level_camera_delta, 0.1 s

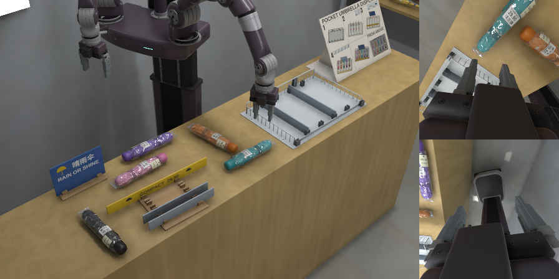R -444 1069 1732, 0 100 0, -88 0 48, 94. L 191 1165 1560, 2 100 1, -94 1 34, 44. Base. Camera 2277, 0 63 77, 100 1 0

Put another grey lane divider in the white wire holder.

R500500500500500500500 L458490449499521501500 B500500500
